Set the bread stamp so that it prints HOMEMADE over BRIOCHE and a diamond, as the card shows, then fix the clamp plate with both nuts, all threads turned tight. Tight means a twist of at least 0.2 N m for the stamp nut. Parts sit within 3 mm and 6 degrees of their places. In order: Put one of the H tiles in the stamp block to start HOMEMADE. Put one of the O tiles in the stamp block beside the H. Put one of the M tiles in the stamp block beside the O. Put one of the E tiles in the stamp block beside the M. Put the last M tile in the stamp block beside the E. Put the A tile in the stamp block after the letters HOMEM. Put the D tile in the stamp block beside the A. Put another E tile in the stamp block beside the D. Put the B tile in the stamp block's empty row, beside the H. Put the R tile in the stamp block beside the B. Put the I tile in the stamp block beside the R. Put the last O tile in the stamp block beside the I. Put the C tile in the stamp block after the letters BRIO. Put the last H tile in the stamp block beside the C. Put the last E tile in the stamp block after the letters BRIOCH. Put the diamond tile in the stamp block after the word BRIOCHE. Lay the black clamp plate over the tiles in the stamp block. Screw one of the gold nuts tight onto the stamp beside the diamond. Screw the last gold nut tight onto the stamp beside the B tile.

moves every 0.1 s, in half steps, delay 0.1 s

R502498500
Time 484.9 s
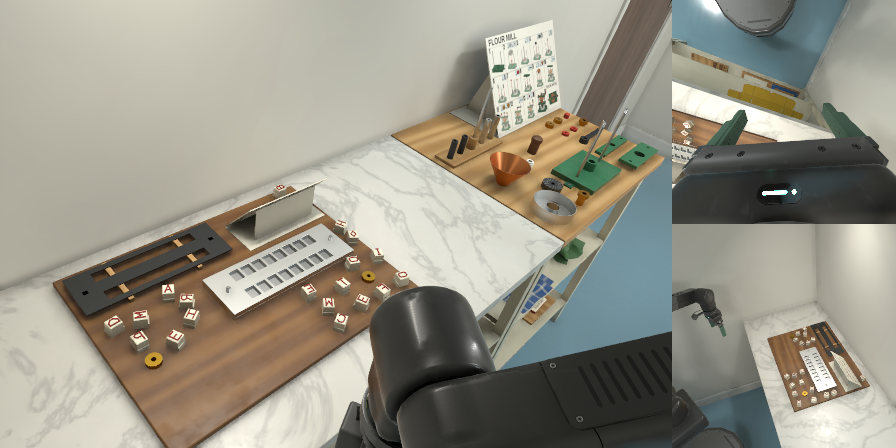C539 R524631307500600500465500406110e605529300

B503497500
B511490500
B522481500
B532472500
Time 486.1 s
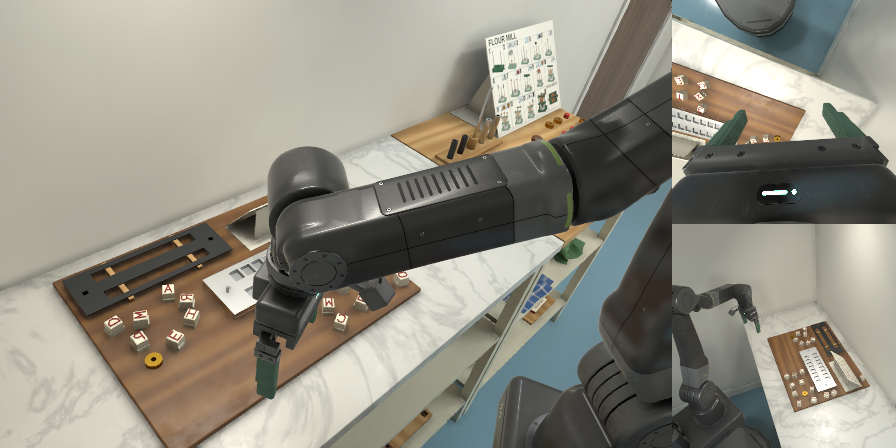C539 R501632351500600500465500406110e583529341

hold
hold
hold
hold
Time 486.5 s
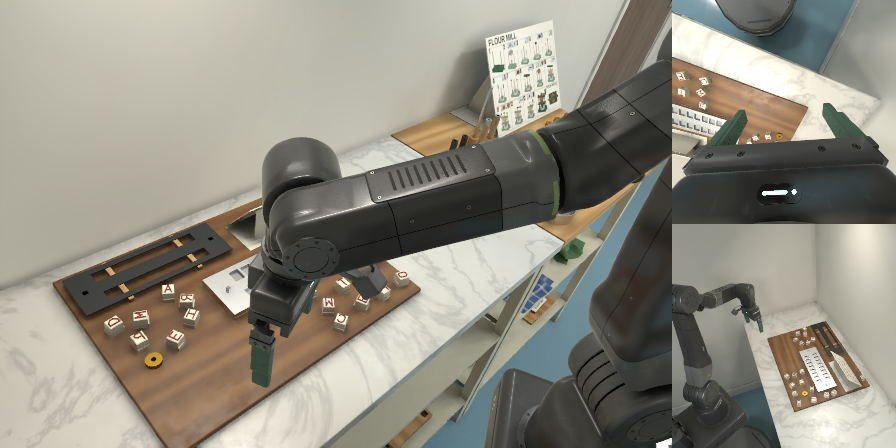C539 R500631352500600500465500406110e581528345

hold
hold
hold
R502498509
R504498521
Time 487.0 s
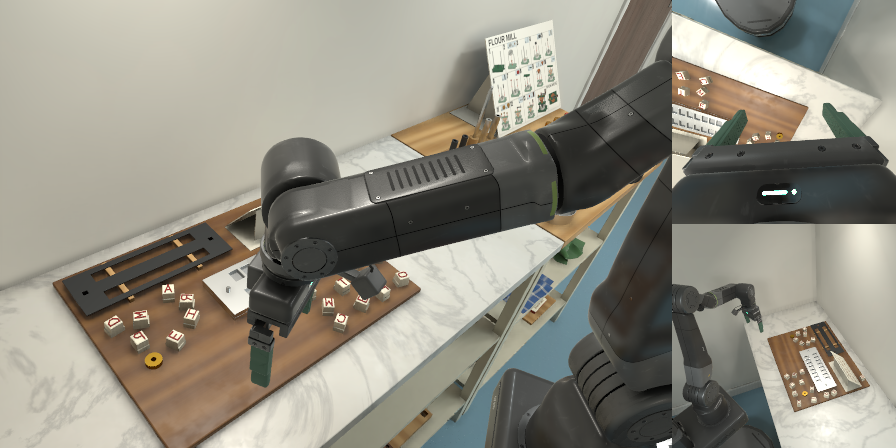C539 R500631352500600500465500406110e581529345

R505500550
R506500578
R506500599
R509500607
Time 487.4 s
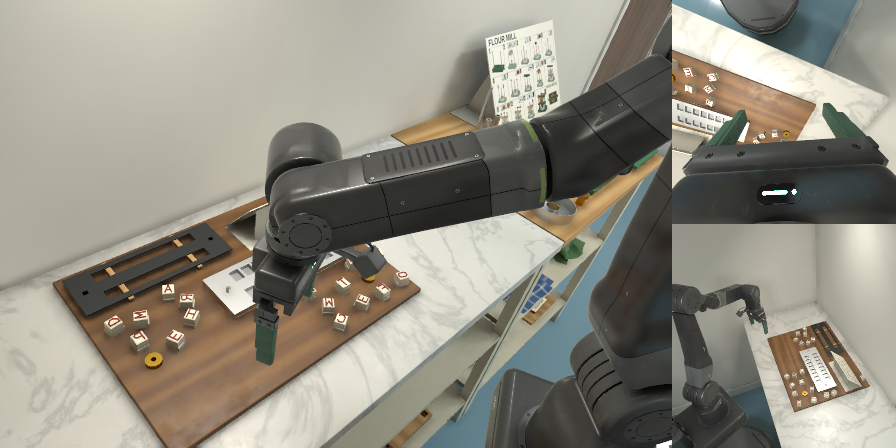C539 R500631363500600500465500406110e580529348

R508512609
R509526607
R508544601
R508554589
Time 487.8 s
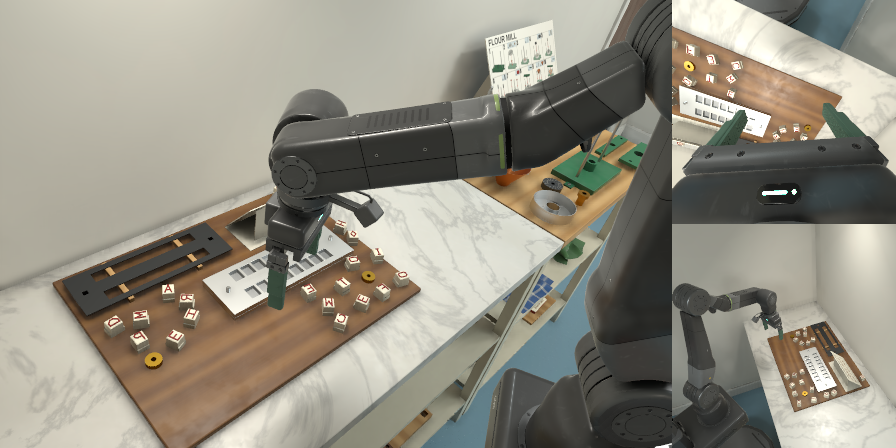C539 R502634386500600499465499406110e576530355

R505544560
R504526531
R504510511
hold
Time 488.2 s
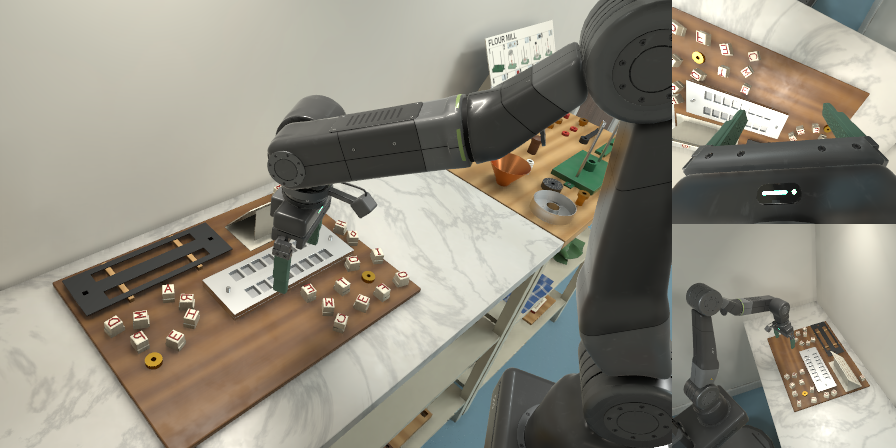C539 R503643400500600500465500406110e570533362

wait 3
R502498498
hold
R503498496
hold
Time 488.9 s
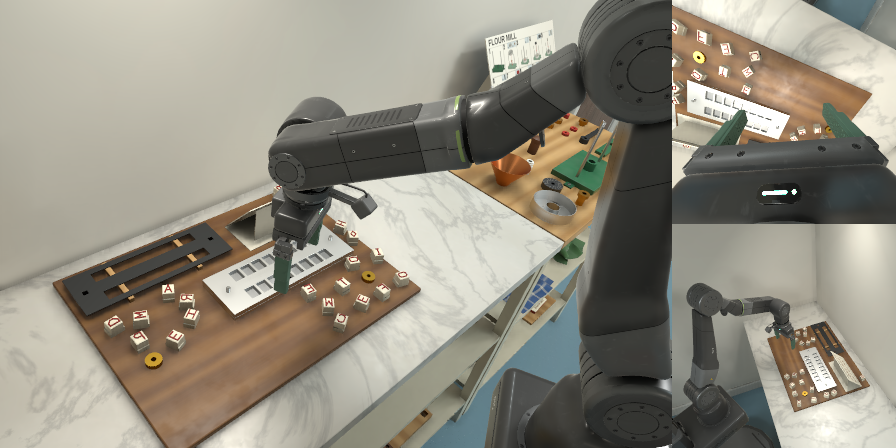C539 R503644400500600500465500406110e570533362

R502498498
R502498500
R498502500
R492508501500498500500
R471524501500496500500
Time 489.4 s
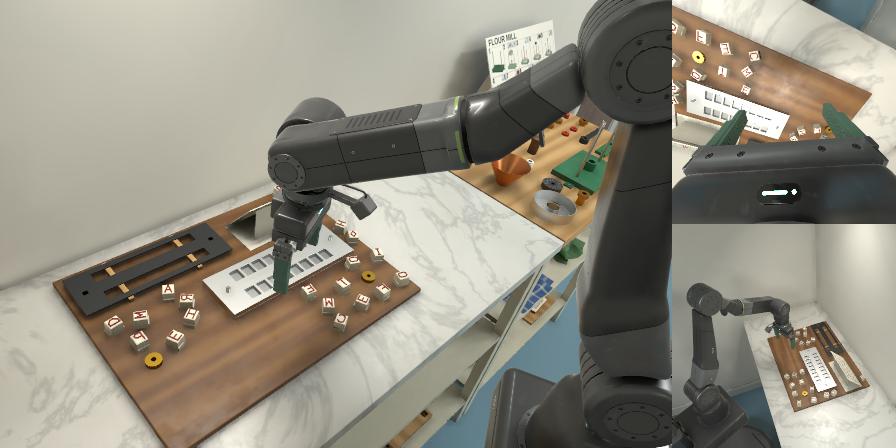C539 R503644400500600500465500406110e570533362

R444546504500494500500
R424566506500492500460
R411578508500490500460
R407582507500488502460
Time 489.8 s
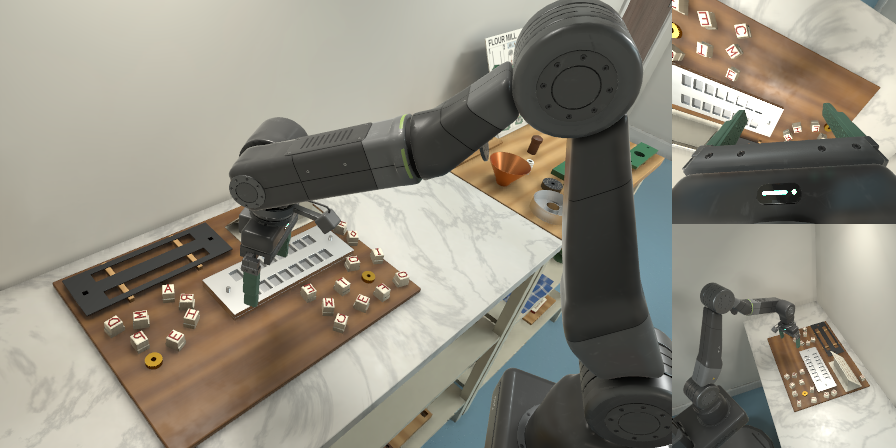C539 R489655401501600500470500405110e557540364

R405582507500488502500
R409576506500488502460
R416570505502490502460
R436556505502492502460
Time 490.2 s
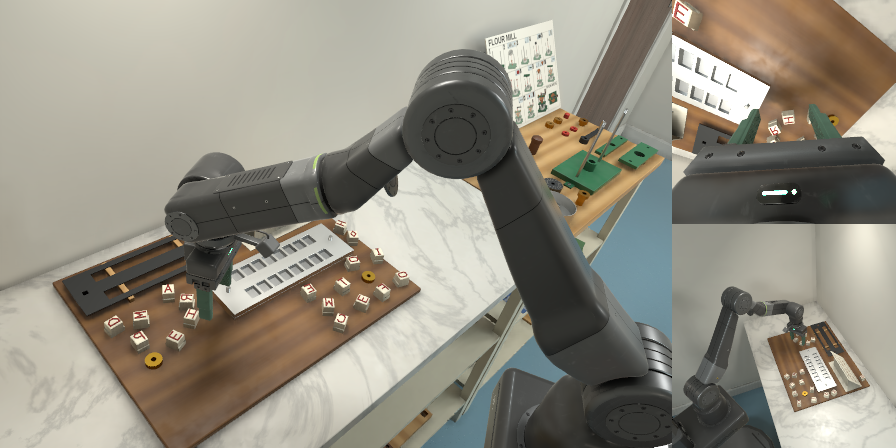C539 R469673403501600500478500402070e537557368

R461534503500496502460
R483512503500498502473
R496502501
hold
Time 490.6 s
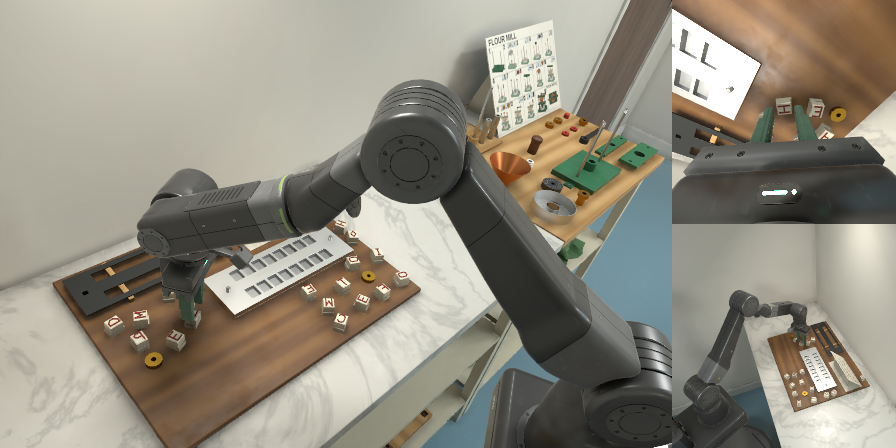C539 R461679403500600500481500402030e529566370

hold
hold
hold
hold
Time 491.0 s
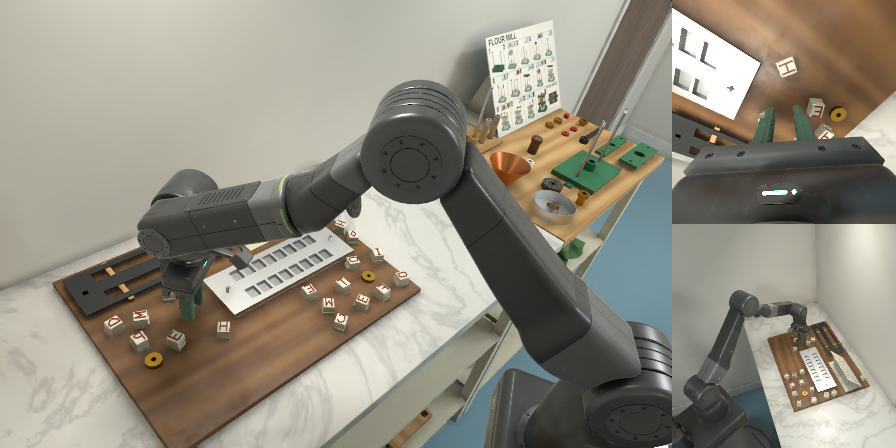C539 R461679403500600500481500402026e529566370

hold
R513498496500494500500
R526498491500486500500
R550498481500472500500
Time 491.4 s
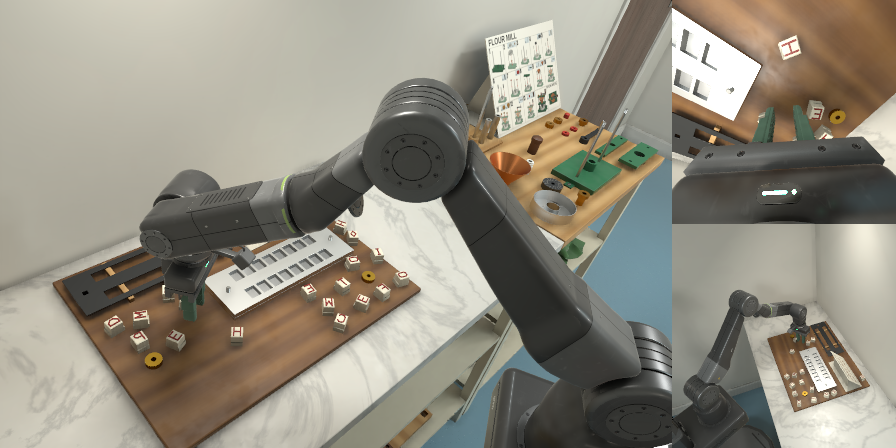C539 R463679403500600500484500401026e529566369

R567498476500462500508
R559496480500468500500
R535498488500480500500
R515500495
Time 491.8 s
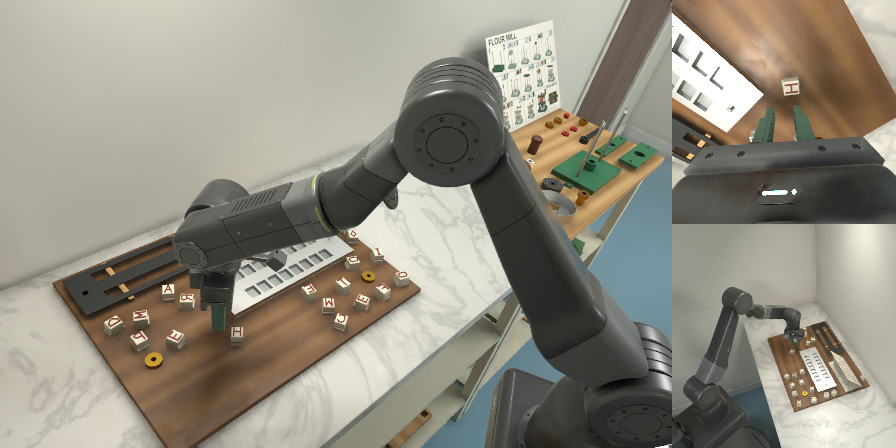C539 R474679399500600500507500400028e535559367

R507500497
hold
hold
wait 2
R506498499
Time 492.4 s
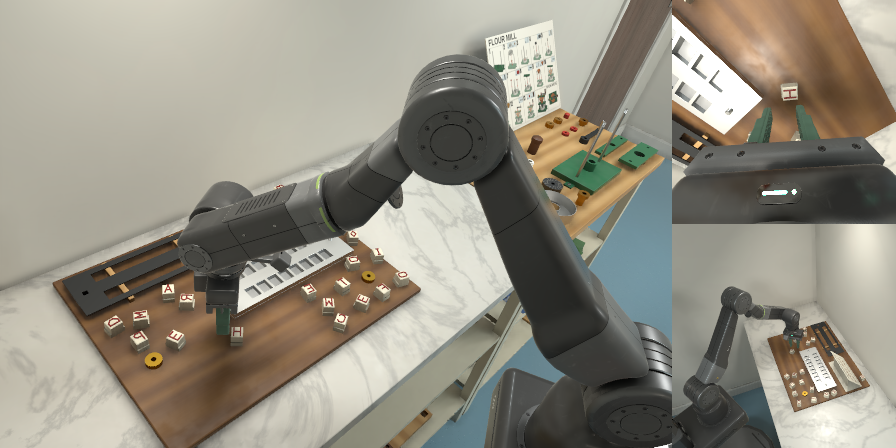C539 R475679398500600500509500400034e536558367

R513498496
R522498492
R528498489
R526498491
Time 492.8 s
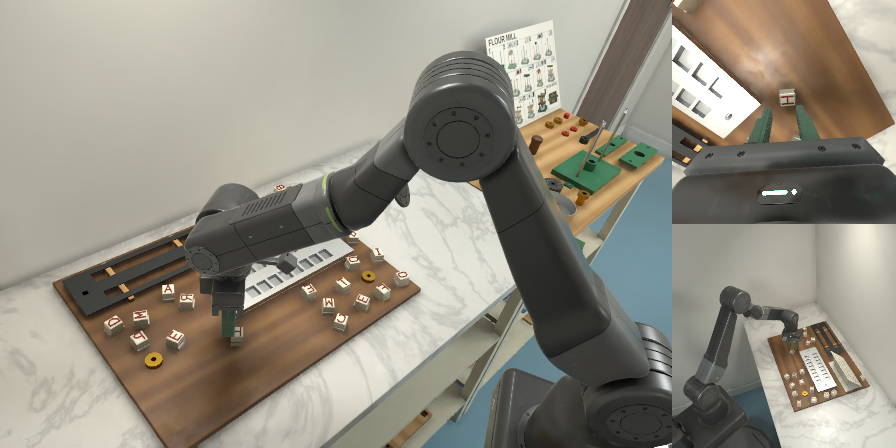C539 R478679397500600500509500400034e537556366

R517498495
R509500498
hold
hold
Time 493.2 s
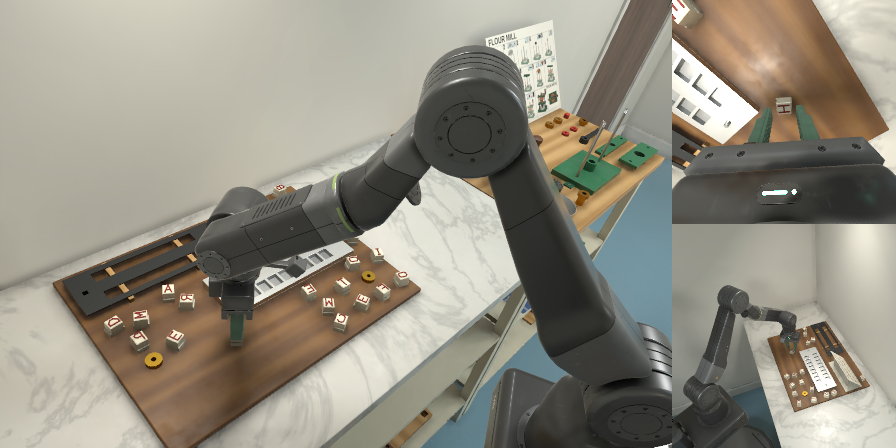C539 R481679396500600500509500400034e539554366

hold
R502508500
R502520500
R502526500
R502524500500500500466
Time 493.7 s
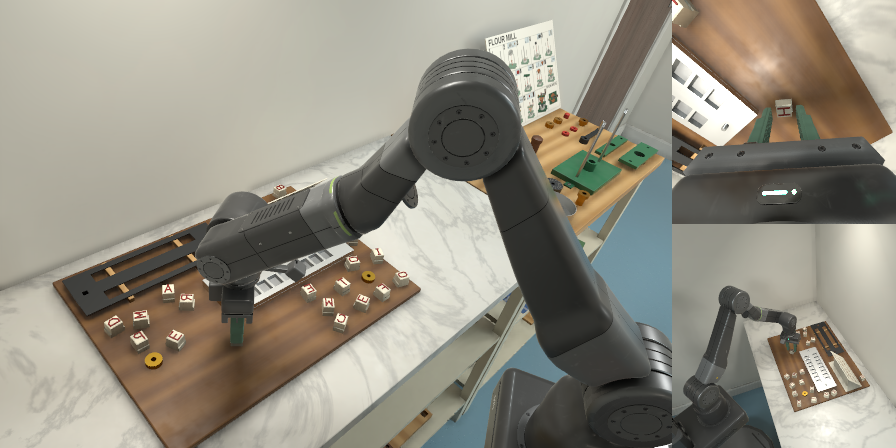C539 R481682396500600500509500400034e537556366

R502514500
hold
hold
hold
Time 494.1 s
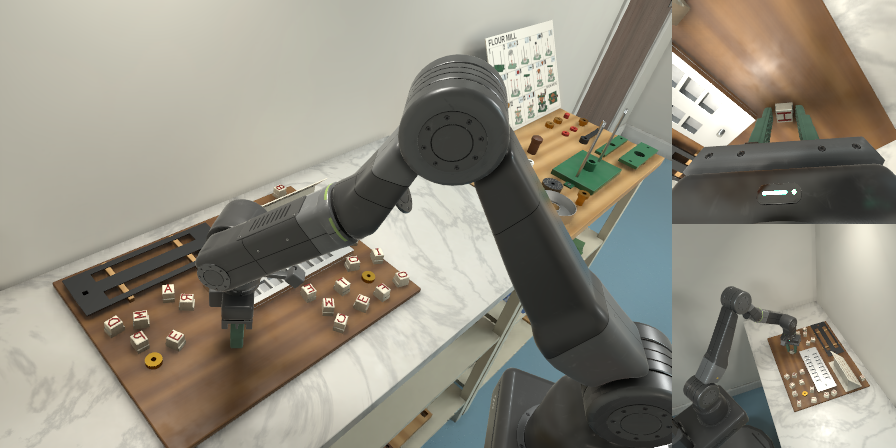C539 R481685396500600500509500400023e536557367

hold
hold
R502490500
R501480504500496500500
R505462519500484500500
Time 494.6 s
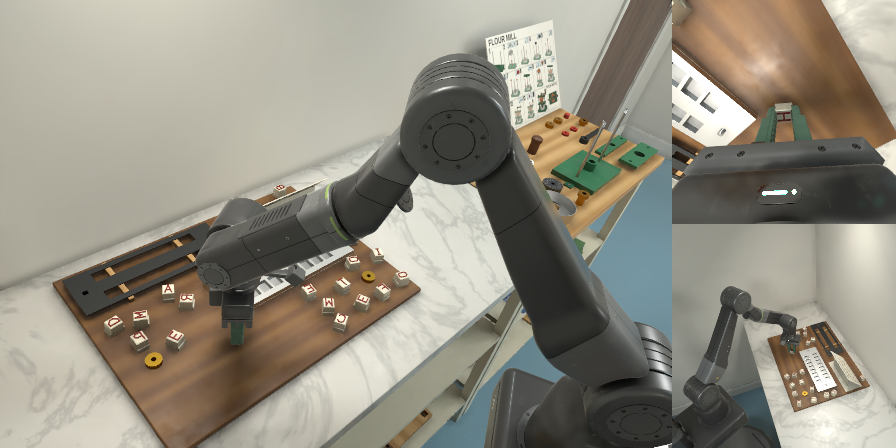C539 R481684396500600500509500400021e536557367

R509450540500470500500
R513456563500452500500
R516474580500440500500
R515492584500438500500
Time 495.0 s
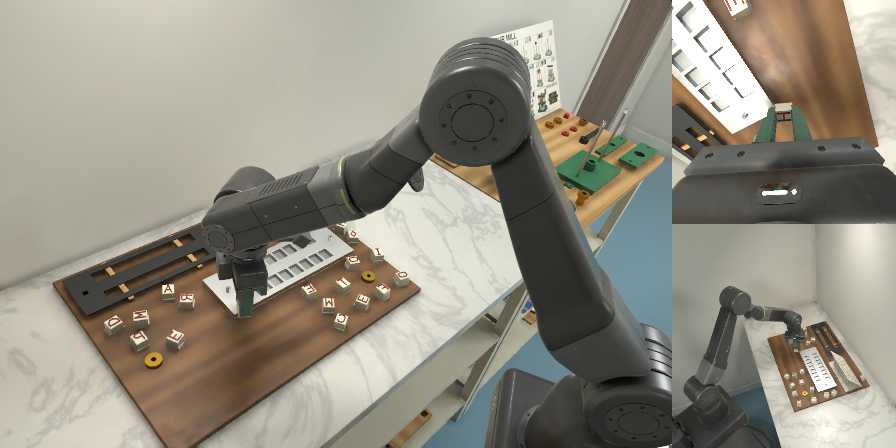C539 R483675407500600500536500407021e540554370

R515504576500444500500
R511508551502460500500
R506506525502478500500
R502500509
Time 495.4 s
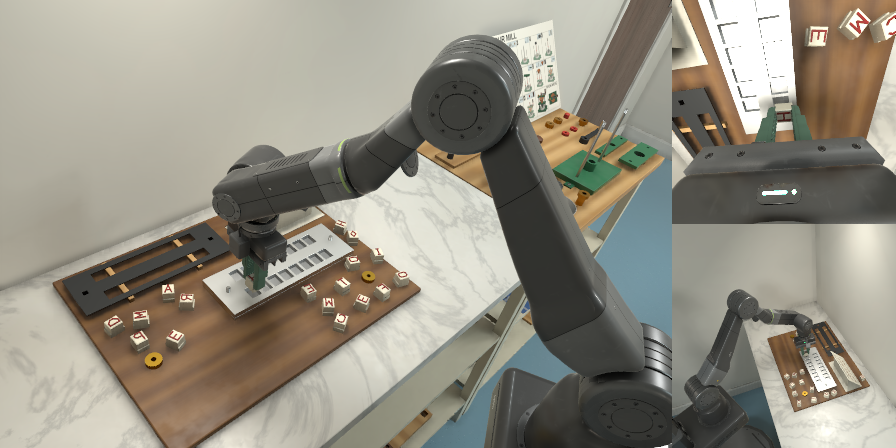C539 R486676420500600500566500425021e541556379

hold
R502498498
hold
R502500498
R500508500500498500500
R500516500
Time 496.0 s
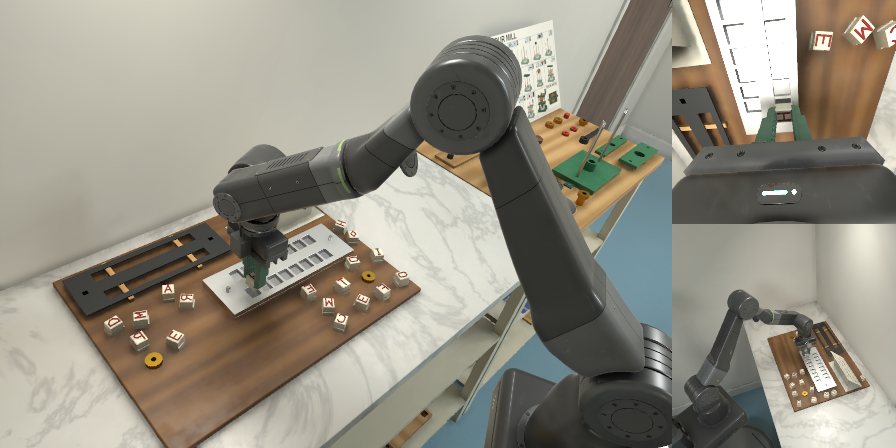C539 R486676421500600500568500426021e541556379

R500522500
R502522500
R502518500
R502514498
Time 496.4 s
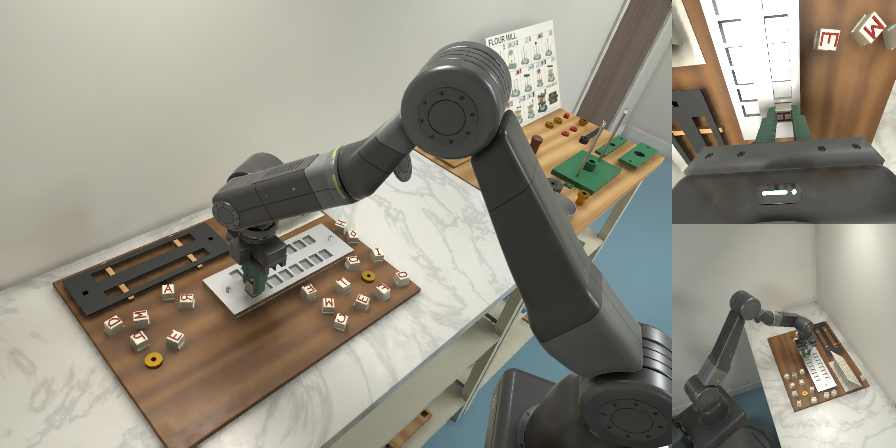C539 R485681421500600500568500427021e539559380

R502508498
hold
hold
R502500498500498500513
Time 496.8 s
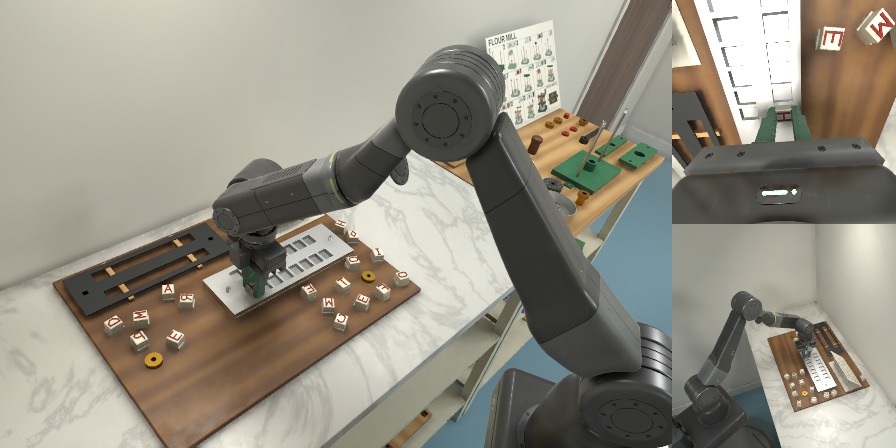C539 R485683421500600500568500427021e538560381

hold
R502500498500500500500
hold
R500498500
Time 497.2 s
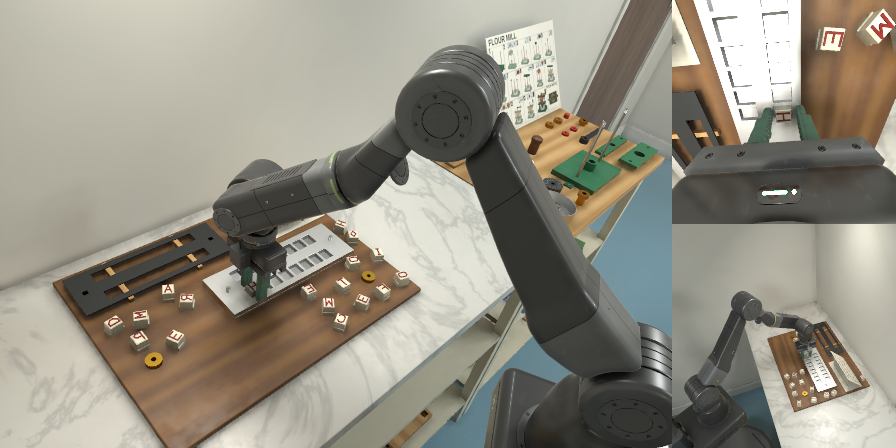C539 R486683421500600500569500427034e538560381

hold
hold
R502494498
R504488499
